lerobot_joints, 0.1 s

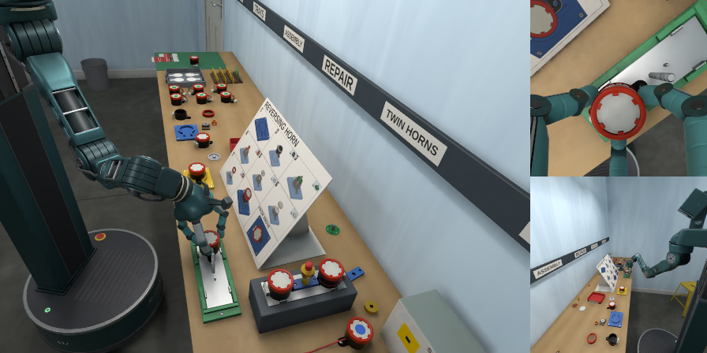R joints 37 41 78 47 -94 104, 596 -262 64, 31 -7 -95, -65 -74 -16, 48, tips 0 -32 152, 27 16 152, -29 17 152. Torso joints 594. Base. Camera 757 -787 685, -6 79 -60, 99 13 8
{"j1.pos": 36.8, "j2.pos": 41.3, "j3.pos": 77.6, "j4.pos": 47.3, "j5.pos": -93.5, "j6.pos": 104.0, "grip.pos": 33, "thumb_x.pos": 0.0, "thumb_y.pos": -32.0, "thumb_z.pos": 151.8, "index_x.pos": 27.2, "index_y.pos": 15.7, "index_z.pos": 152.0, "middle_x.pos": -29.2, "middle_y.pos": 16.9, "middle_z.pos": 151.9, "t1.pos": 594.3, "forward.pos": 0.0, "left.pos": 0.0, "turn_left.pos": 0.0}

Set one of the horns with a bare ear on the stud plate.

{"j1.pos": 36.8, "j2.pos": 41.2, "j3.pos": 76.7, "j4.pos": 47.2, "j5.pos": -93.3, "j6.pos": 103.7, "grip.pos": 23, "thumb_x.pos": 0.0, "thumb_y.pos": -17.4, "thumb_z.pos": 146.5, "index_x.pos": 8.1, "index_y.pos": 4.2, "index_z.pos": 143.5, "middle_x.pos": -10.8, "middle_y.pos": 6.2, "middle_z.pos": 144.4, "t1.pos": 594.3, "forward.pos": 0.0, "left.pos": 0.0, "turn_left.pos": 0.0}
